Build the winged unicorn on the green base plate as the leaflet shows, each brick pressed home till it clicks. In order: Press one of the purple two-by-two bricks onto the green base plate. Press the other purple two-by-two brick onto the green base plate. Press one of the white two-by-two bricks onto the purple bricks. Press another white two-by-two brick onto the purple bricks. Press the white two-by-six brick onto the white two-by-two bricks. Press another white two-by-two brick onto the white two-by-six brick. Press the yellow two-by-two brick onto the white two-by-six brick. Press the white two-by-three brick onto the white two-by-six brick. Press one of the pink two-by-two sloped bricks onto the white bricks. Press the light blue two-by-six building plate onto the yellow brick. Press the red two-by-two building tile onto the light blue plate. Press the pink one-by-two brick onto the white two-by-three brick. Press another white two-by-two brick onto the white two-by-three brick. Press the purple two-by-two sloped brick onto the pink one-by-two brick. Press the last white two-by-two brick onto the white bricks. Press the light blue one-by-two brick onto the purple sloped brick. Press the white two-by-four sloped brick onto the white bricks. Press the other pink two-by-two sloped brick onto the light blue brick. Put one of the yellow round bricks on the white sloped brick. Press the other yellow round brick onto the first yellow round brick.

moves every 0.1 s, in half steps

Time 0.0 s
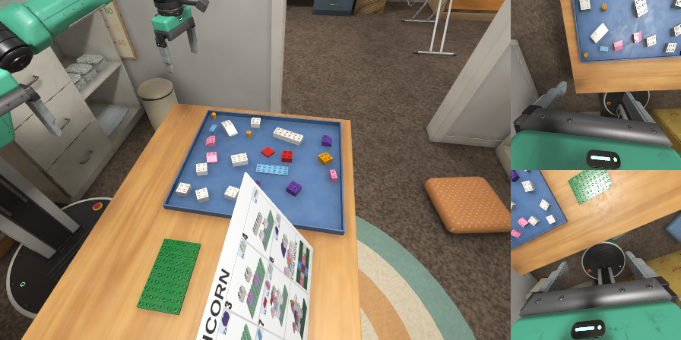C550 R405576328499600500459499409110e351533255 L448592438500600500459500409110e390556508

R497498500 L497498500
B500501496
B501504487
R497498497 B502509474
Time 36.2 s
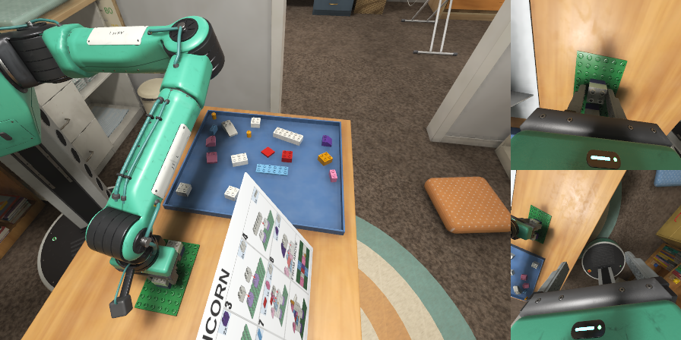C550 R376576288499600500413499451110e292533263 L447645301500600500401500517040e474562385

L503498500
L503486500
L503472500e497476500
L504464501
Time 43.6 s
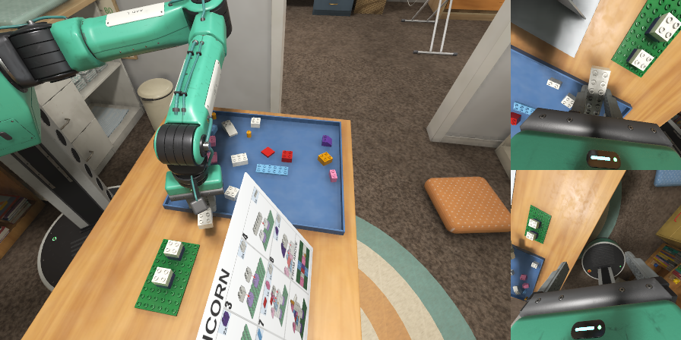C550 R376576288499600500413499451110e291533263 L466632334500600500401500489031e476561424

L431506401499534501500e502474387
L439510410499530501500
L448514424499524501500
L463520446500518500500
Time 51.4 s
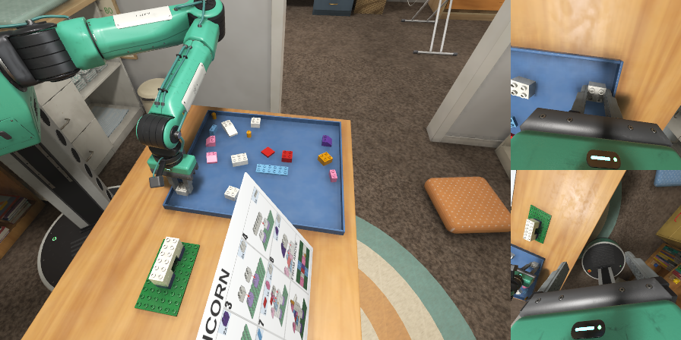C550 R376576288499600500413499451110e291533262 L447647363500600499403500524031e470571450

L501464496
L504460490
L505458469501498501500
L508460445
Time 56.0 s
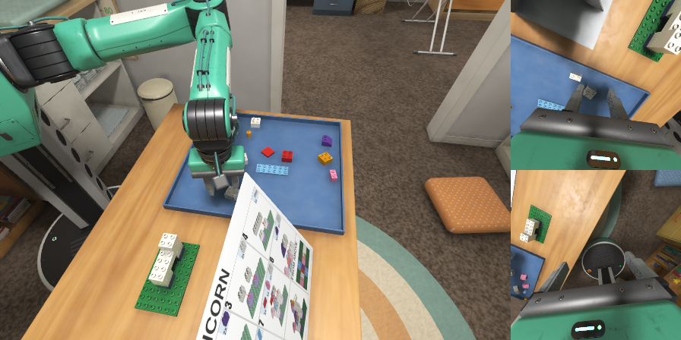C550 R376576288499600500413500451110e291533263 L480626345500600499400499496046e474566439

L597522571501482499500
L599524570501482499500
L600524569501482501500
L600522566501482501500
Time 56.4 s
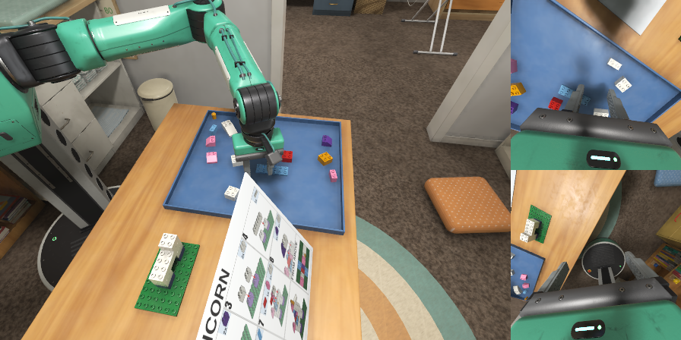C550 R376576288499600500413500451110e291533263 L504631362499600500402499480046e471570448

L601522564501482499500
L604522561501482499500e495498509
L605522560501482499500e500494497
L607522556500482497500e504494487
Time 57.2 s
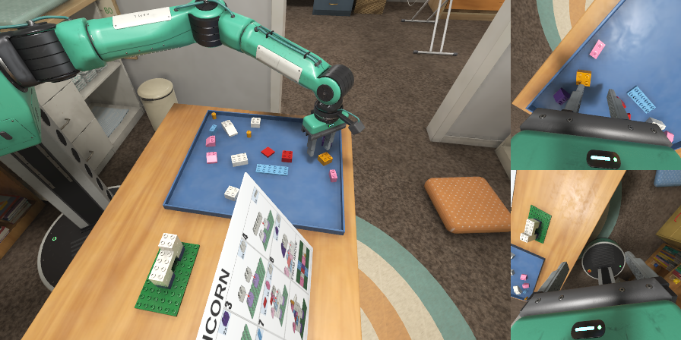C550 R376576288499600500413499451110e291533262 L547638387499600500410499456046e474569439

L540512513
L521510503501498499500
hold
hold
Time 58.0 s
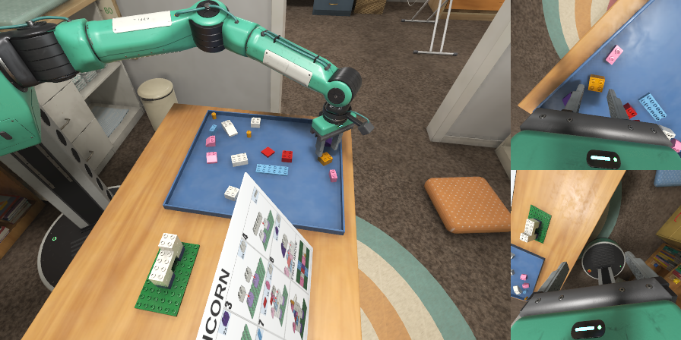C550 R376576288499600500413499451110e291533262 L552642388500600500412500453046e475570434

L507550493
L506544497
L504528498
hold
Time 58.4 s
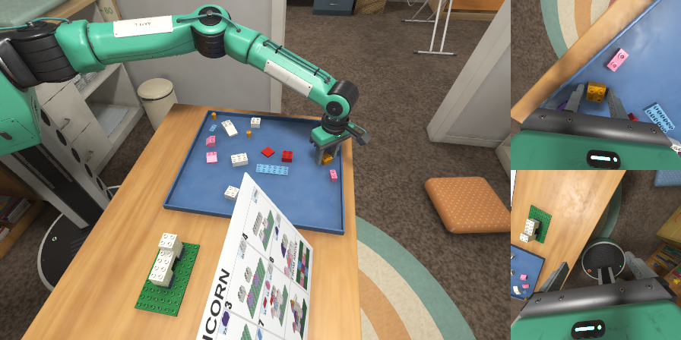C550 R376576288499600500413499451110e291533262 L552649388500600500412500453046e476572431

hold
L506504500500500500460
L506506500500500500460
L506506500500500500462
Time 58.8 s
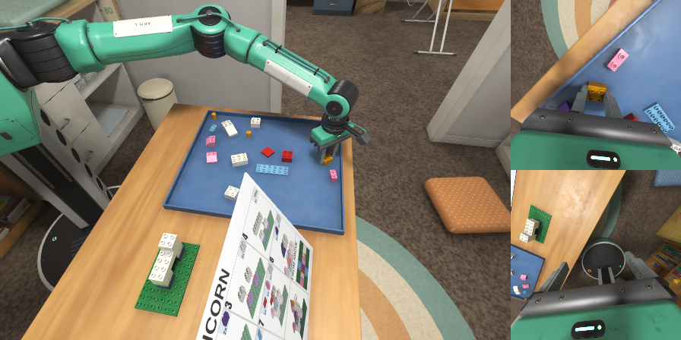C550 R376576288499600500413499451110e291533262 L552649388500600500412500453031e476572431

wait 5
L504508498
hold
hold
L506492500
L504476498
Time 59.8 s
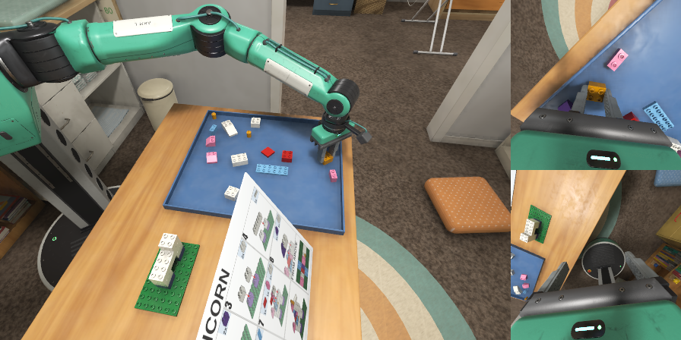C550 R376576288499600500413499451110e291533262 L552647388501600500412501453031e476572432

L501466499
L493462496499502501500
L473466488499506501500
L450472481501508501500
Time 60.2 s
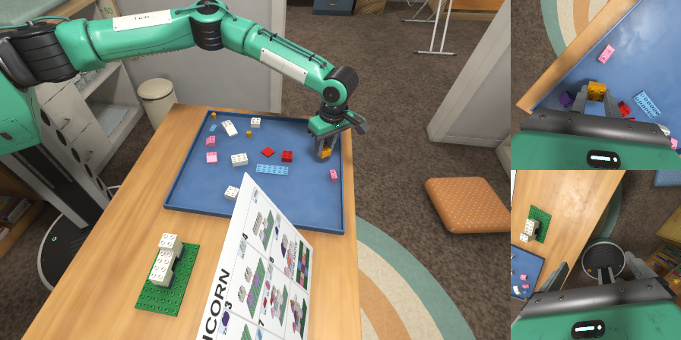C550 R376576288499600500413499451110e291533262 L547638386501600500411500455031e475570437

L422476469501512501500
L401480457499516501500
L391484450499518501500
L388484445500518503500
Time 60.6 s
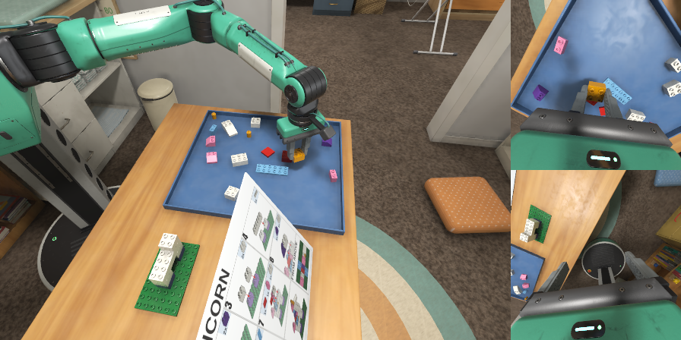C550 R376576288499600500413499451110e291533262 L525633377501600500406501466031e471571449

L390486439500518503500
L392488435500518503500
L393488430500518503500
Re486498498 L395488425500518503500e508484480
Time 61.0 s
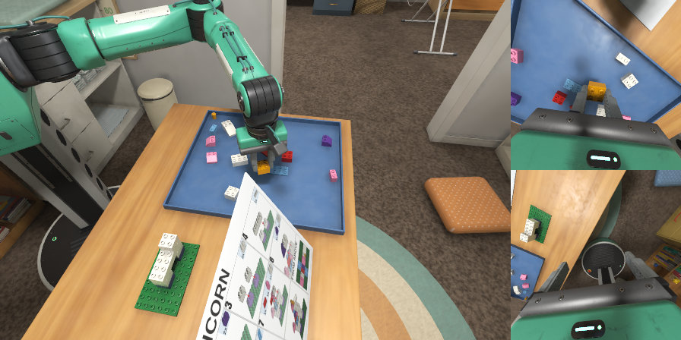C550 R376576288499600500413499451110e291533262 L501629363501600500402501479031e470571451

L399490420500518503500e513476466
L402488417500518503500
L405492414500520503500
L409492410499520501500
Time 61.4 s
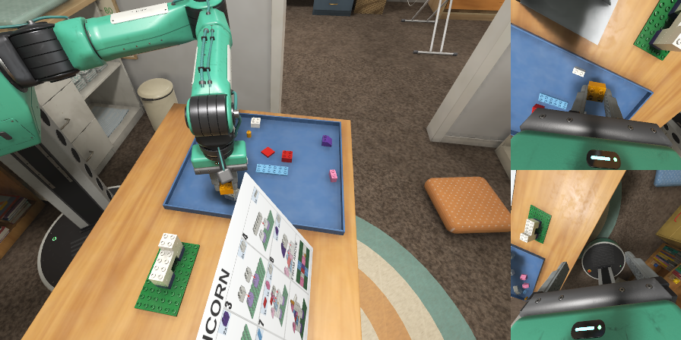C550 R376576288499600500413499451110e291533263 L479625345501600500400501494031e474566439

L415494407499518501500e517466414
L417496404500518503500e513464403
L421496400499518501500e507464392
L426500401500518500500e502472390
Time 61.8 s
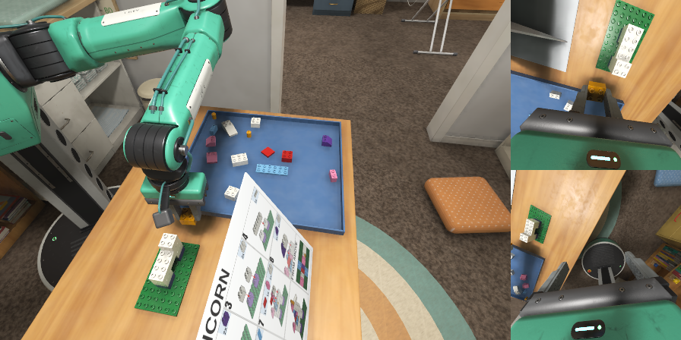C550 R376576288499600500413499451110e291533263 L460624324500600500400500508031e477559418

L436502408499516501500e495476394
L448508418499514501500e491482407
L465516440499510501500
L480522465500506500500
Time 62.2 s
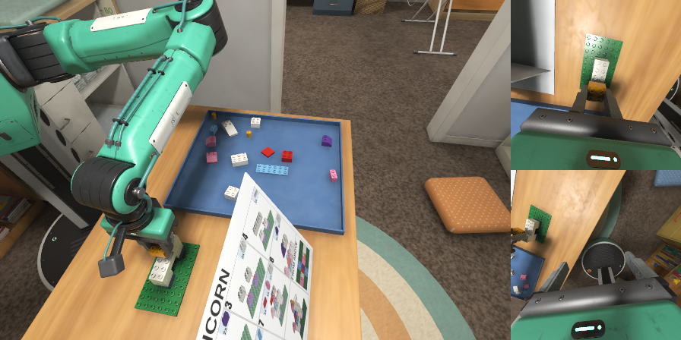C550 R376576288499600500413500451110e292533263 L449626309500600500401500517031e475556398

L495516485
hold
hold
hold
hold
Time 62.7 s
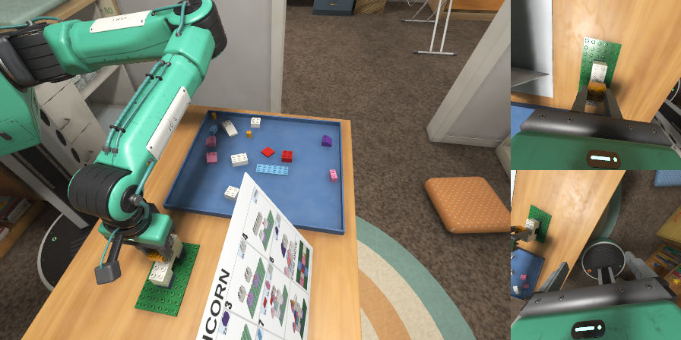C550 R376576288499600500413499451110e292533263 L448627308500600500402500517031e475556395

hold
L501502499
hold
L501502499
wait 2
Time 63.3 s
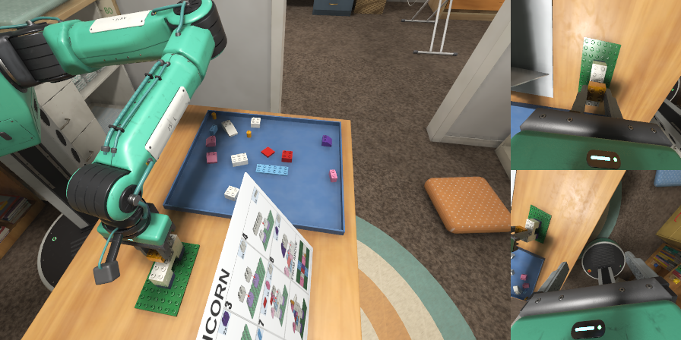C550 R376576288499600500413499451110e292533263 L448626308500600500402500517031e475556395

L501512501
L503520503
L503530503
L504534504
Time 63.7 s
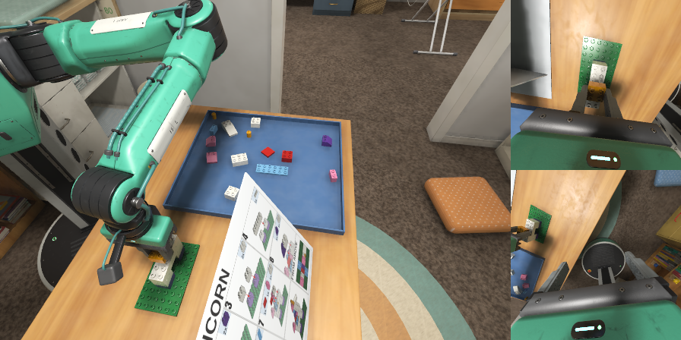C550 R376576288499600500413499451110e292533263 L448630308500600500402500517031e475558395

L504528504
L503518503
L501510501
hold
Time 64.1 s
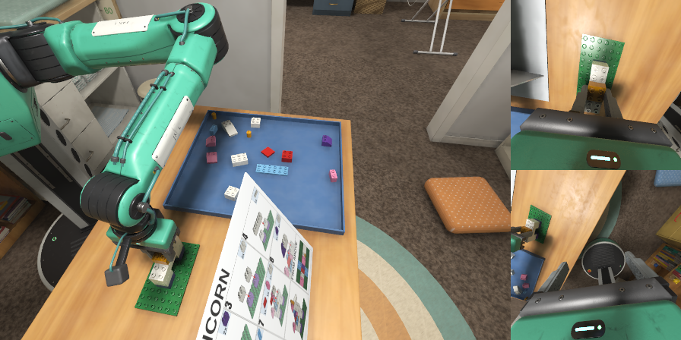C550 R376576288499600500413499451110e292533263 L448633309500600500401500517031e476559396

hold
L503512500
L504518501
L504524501
L504526501
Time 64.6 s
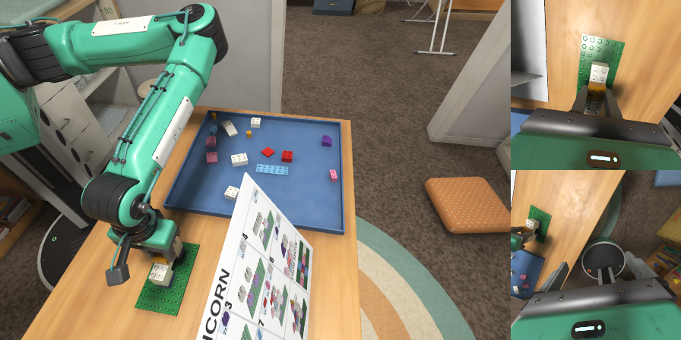C550 R376576288499600500413500451110e292533263 L448634309500600500402500517031e476560396

L506524503
hold
hold
L504514501e497490492
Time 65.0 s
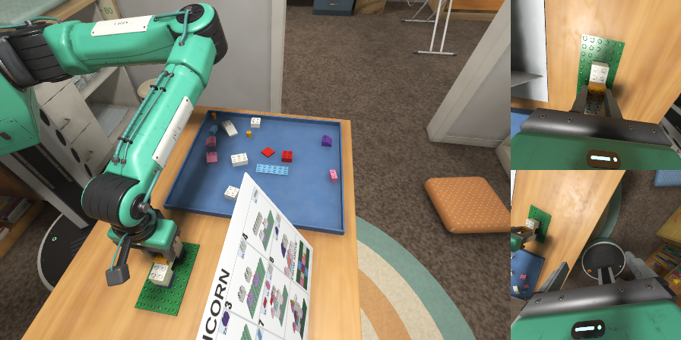C550 R376576288499600500413500451110e292533263 L448634309500600500402500517031e476560396

L503506500503502500510
L503504500503502500509
hold
hold
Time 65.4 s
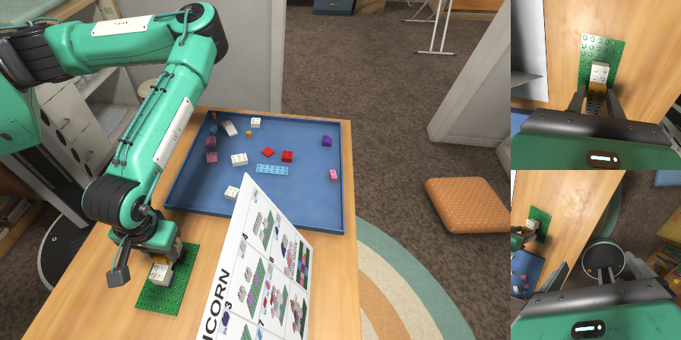C550 R376576288499600500413499451110e292533263 L448634309500600501402500518040e475559395

L501498499
L504488498
L504474498
L503466503500496500500
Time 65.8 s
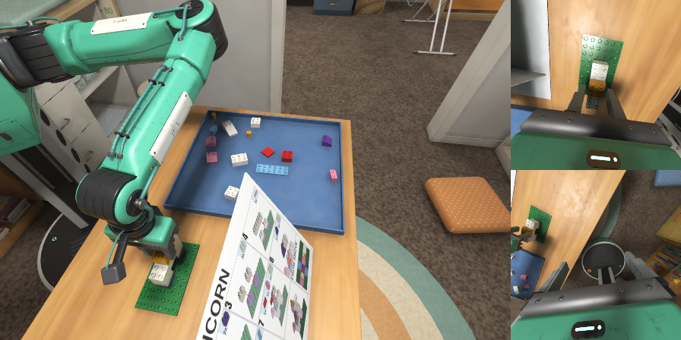C550 R376576288499600500413499451110e292533263 L448629309500600501402500518040e475558396

L506468508500492500506
L517478526500480500500
L526490549500466500500
L537504575500448500500
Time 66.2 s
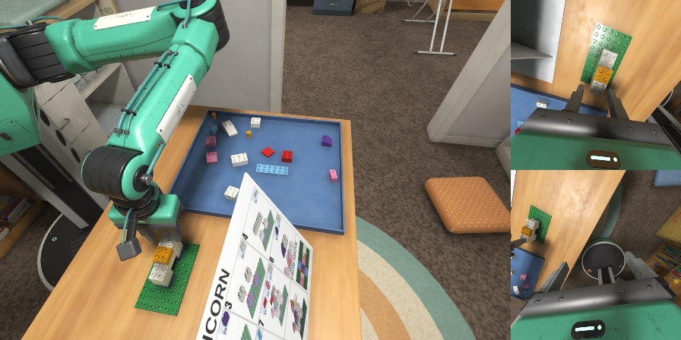C550 R376576288499600500413500451110e292533263 L452625317501600501400501498046e476557404

L546510595499432501500e504510605
L549516606499424501500e497516615
L551522610500422500500
L552526609501422499500
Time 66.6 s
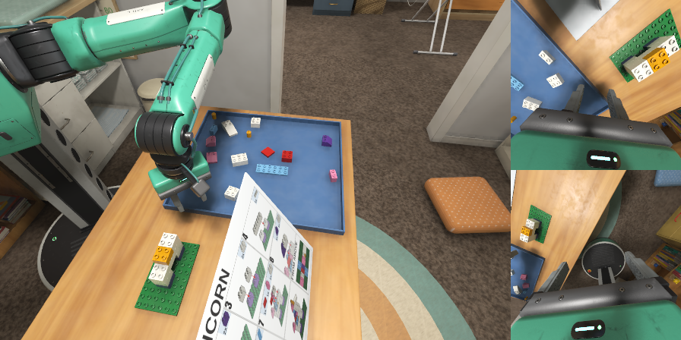C550 R376576288499600500413500451110e291533263 L463628341500600500418500443046e476562429

L552526609500422500500
L552528609500422500500
L553528610501422501500
L552528609501422501500
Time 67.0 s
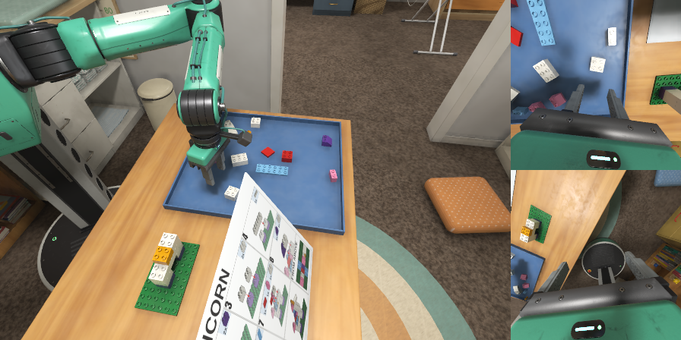C550 R376576288499600500413500451110e291533263 L474633365500600499465499406046e468572454

L551528607501422499500
L546528597501430499500e445542583
L540526583500440500500
L529522557500458500500
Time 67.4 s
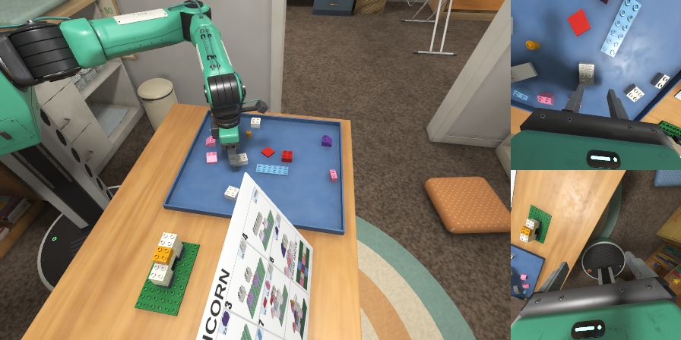C550 R376576288499600500413499451110e291533263 L483638386500600499514499401046e457580472

L518518533503476500500
L510512515503488500500
hold
hold
hold
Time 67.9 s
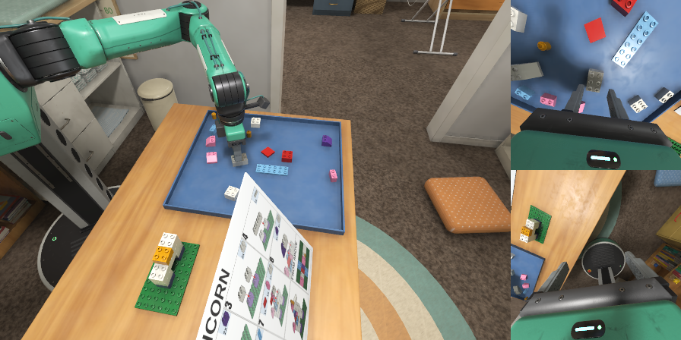C550 R376576288499600500413499451110e291533262 L485639389500600500522500403046e455581475

L503524503
L502542507
L502548507
L503542503e493508507
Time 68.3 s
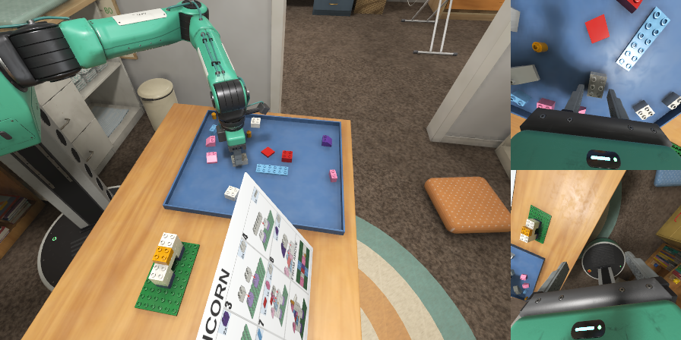C550 R376576288499600500413499451110e291533263 L485645390500600500522500403046e455581475

L503528500
hold
L501504499
L501504499500500500460
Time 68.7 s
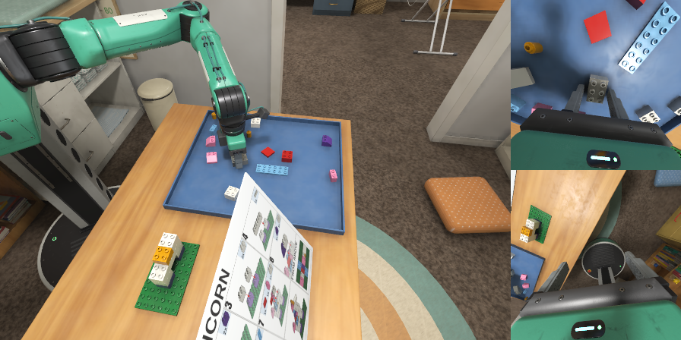C550 R376576288499600500413499451110e291533263 L485649390500600500522500402046e455582475

L503504500500500500460
L503504500499500501460
hold
hold
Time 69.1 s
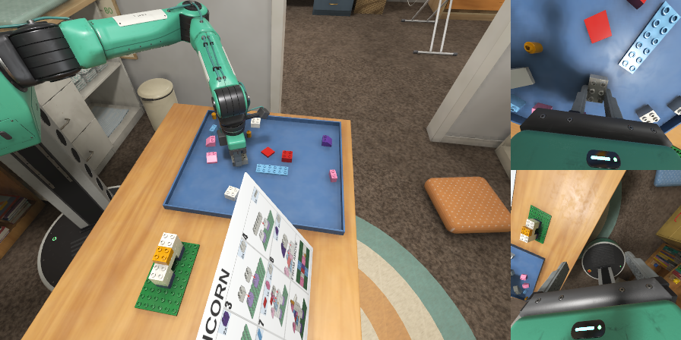C550 R376576288499600500413499451110e291533263 L485649390500600500522500402031e454582476

hold
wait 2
L503488497
L503474497
L501464496500502500500
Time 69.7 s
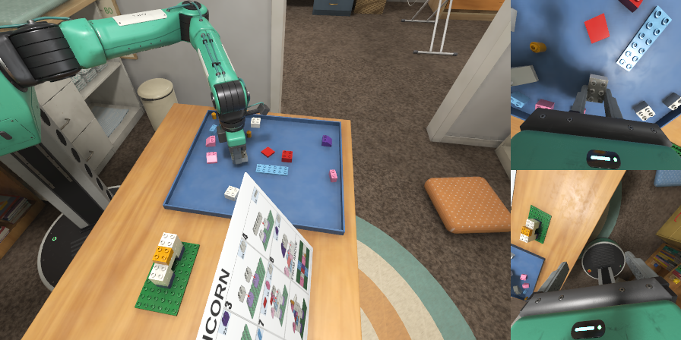C550 R376576288499600500413499451110e291533263 L485645390500600500522500402031e454582476

L498460490500506500500
L491462472500518500500
L484464450501530501500
L475468424501546501500
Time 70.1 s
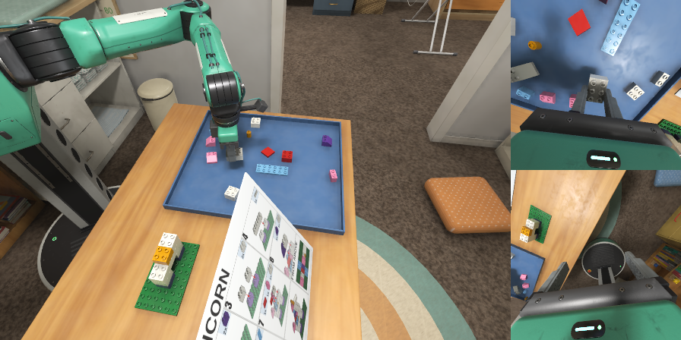C550 R376576288499600500413499451110e291533263 L482636384500600500509500400031e457580472

L464470404500558500500
L458472395500564500500
L458474393499568501500
L459476391499568501500
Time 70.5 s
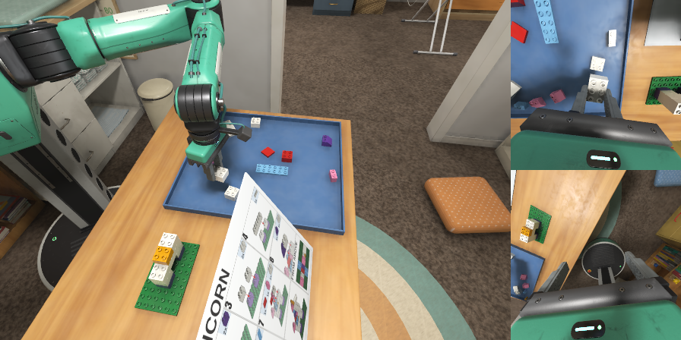C550 R376576288499600500413499451110e291533263 L473629362500600500462500408031e469571454

L459478391500568500500e537452395
L458482390500568500500e531450387
L458484390499568501500e523456387
L458490393500568503500e514460385
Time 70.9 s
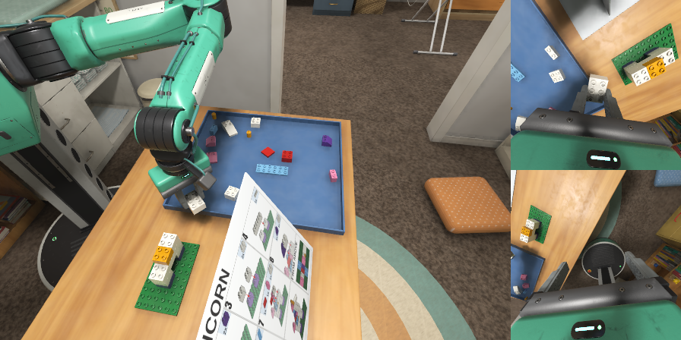C550 R376576288499600500413499451110e291533262 L463624338500600500420500440031e476561429

L458492393500566500500e507464387
L459498391500566500500e500470385
L458502393499566501500e493478387
L463508402499560501500e488484399
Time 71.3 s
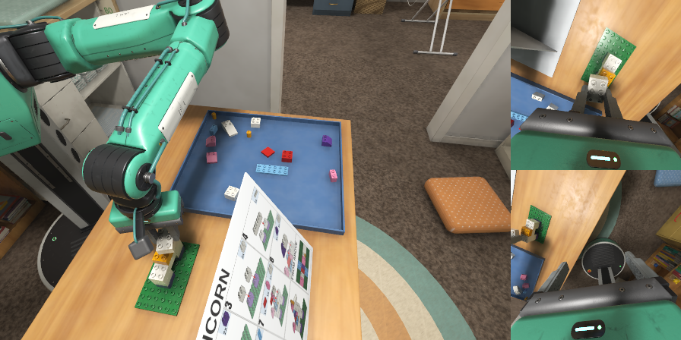C550 R376576288499600500413499451110e291533263 L451623311500600500400500492031e476556403

L469512416500552500500
L480518443500538500500
L487522466499522501500
L497516486497510500500
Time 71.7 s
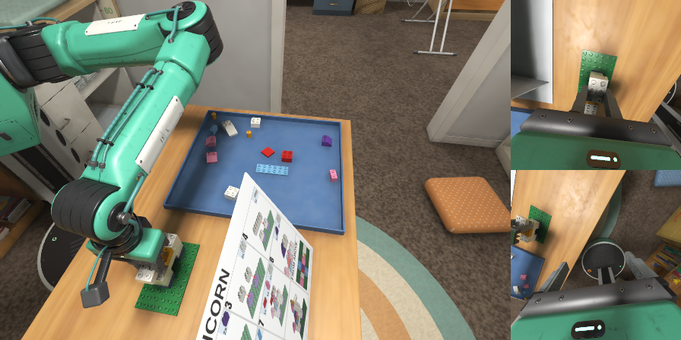C550 R376576288499600500413499451110e292533263 L446626300500600500401500517031e474556388

hold
L504504498
hold
L503506500
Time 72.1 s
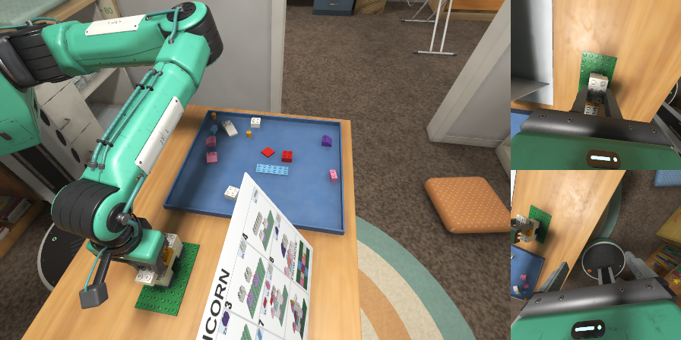C550 R376576288499600500413499451110e292533263 L447626300500600499402500517031e474556388

L503512500
L503520500
L503530503499500501500
L504534504
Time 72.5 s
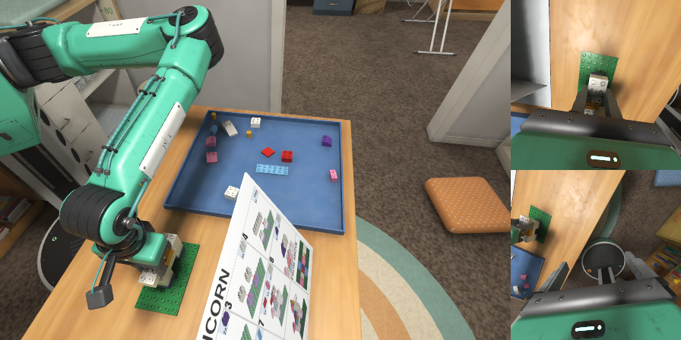C550 R376576288499600500413499451110e292533263 L447630300500600499402500517031e474558388

L504528504
L503518503
L503510503
hold
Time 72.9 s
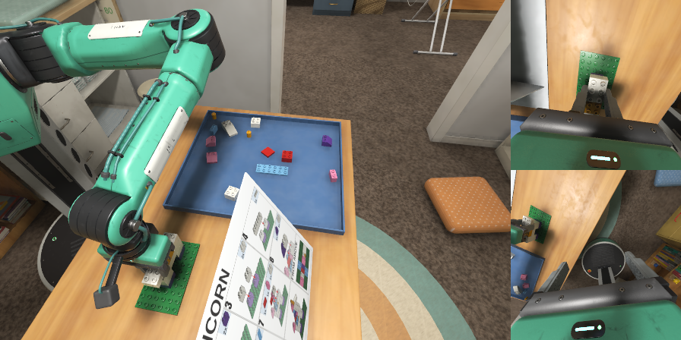C550 R376576288499600500413499451110e292533263 L447634301500600499402500517031e474560389

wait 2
L503510500
L503516500
L504522501e498496496
L504526501
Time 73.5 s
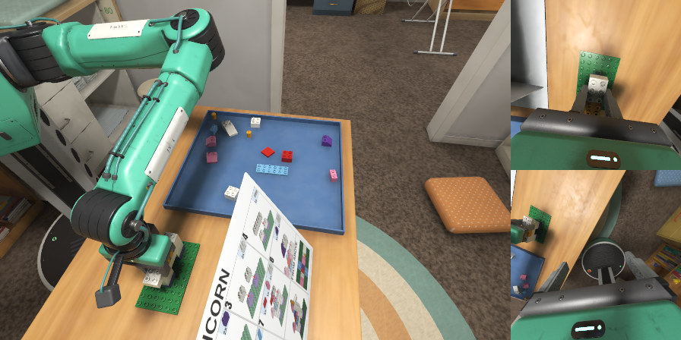C550 R376576288499600500413500451110e292533263 L447634301500600498402500517031e474560389

hold
hold
L504514501
L503506500503500500510
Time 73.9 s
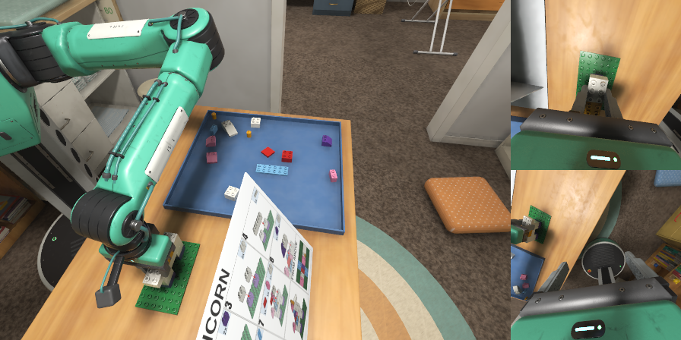C550 R376576288499600500413499451110e292533263 L447634301500600498402500517031e474559389

L503504500503500500509
hold
hold
L501498499
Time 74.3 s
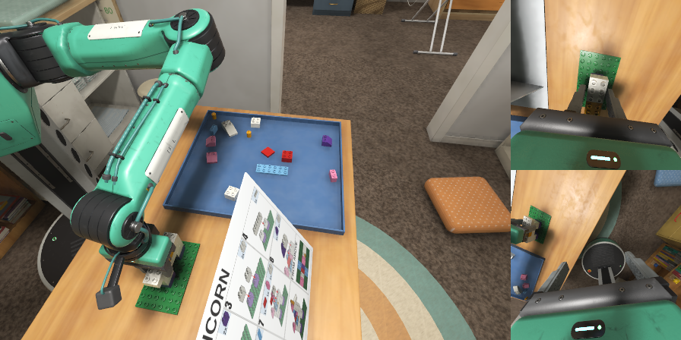C550 R376576288499600500413499451110e292533263 L447634302500600500402500517040e474559388

L503486497
L504474498
L503466503
L505464510500496500503
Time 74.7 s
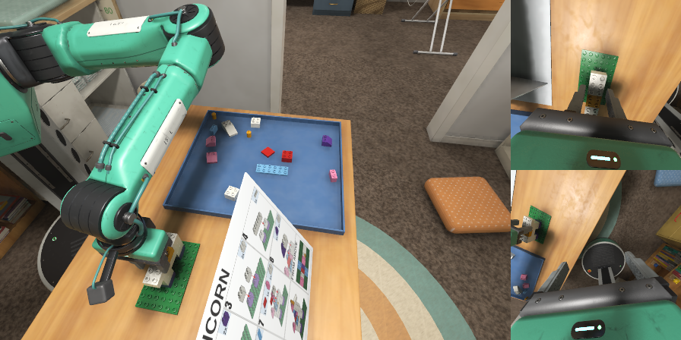C550 R376576288499600500413499451110e292533263 L447629302500600499402500517040e474557390

L507474528500486500500
L510486551500474500500e507486551
L516496580499462501500e510492577
L518504601500454503500e511504600
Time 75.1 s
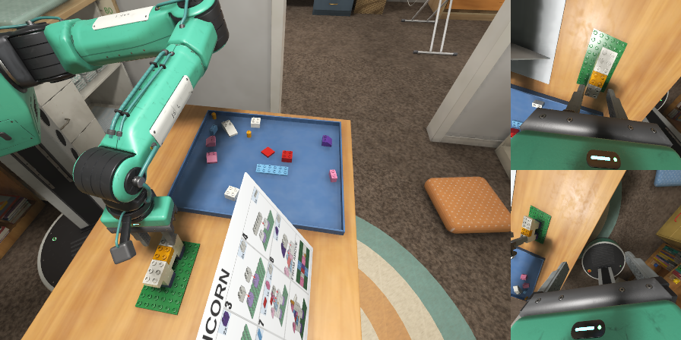C550 R376576288499600500413500451110e292533263 L449624316500600499400500494043e476556402

L520510611501448501500e507514613
L520516614501444501500e498520613
L518518615501444501500
L520520617501446501500
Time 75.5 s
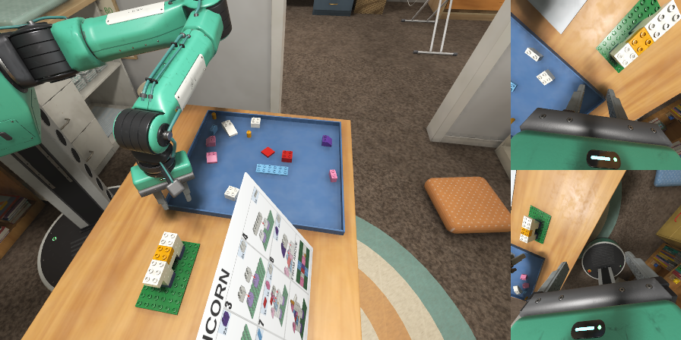C550 R376576288499600500413500451110e291533263 L453627341500600499411499454043e476561428

L520522617501446501500
L521524615503444500500
L521524615503444500500
L520524617501446501500
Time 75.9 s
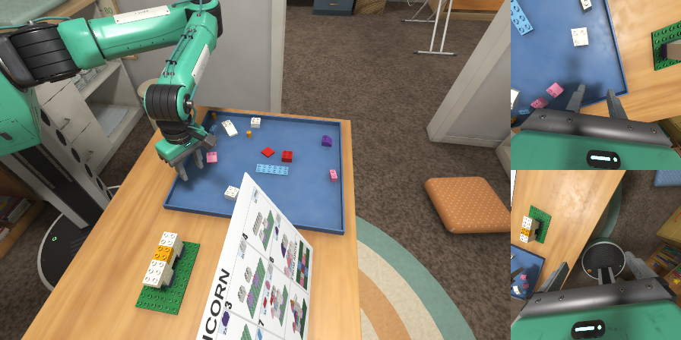C550 R376576288499600500413500451110e291533263 L457631367500600499438499421043e467573457

L520524617501446501500
L520524617503446500500e412560615
L521524615503446500500e403558604
L520524611500446500500e396552592
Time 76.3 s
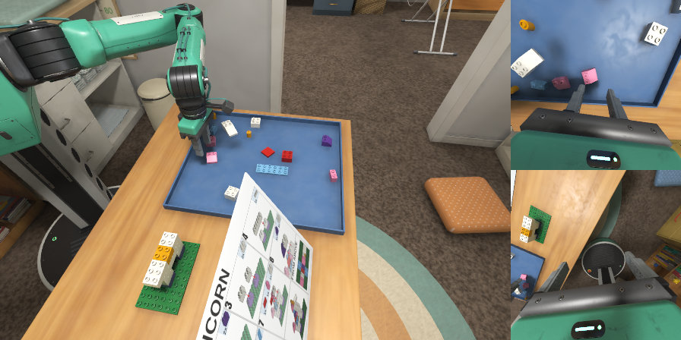C550 R376576288499600500413500451110e291533263 L461636393500600499476499403043e449585482

L516522603500450500500e398542577
L516520589503458500500e413532558
L514518562503472500500e438520538
L510516536501484501500e458510524
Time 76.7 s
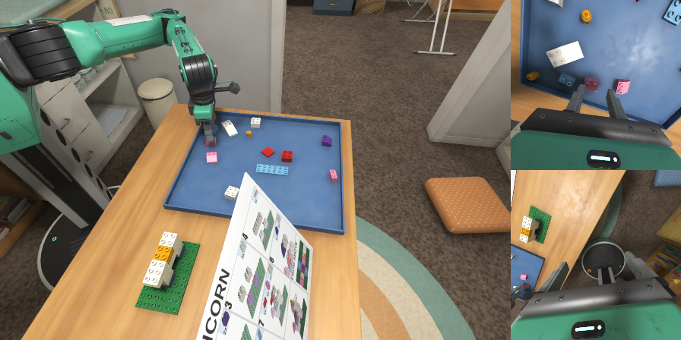C550 R376576288499600500413500451110e291533263 L464639410500600500503500400043e431592494

L505510515500492500500e475502515
L503506503e486498509
Le492504503
hold
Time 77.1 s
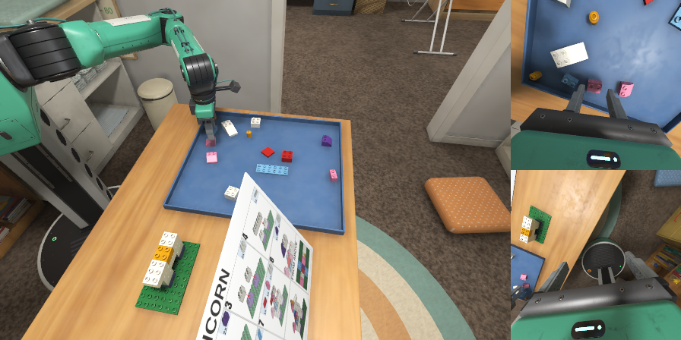C550 R376576288499600500413499451110e292533263 L464639412500600499506499400043e429593496

L503504500
L503506500
L501522501
L501540501501498501500
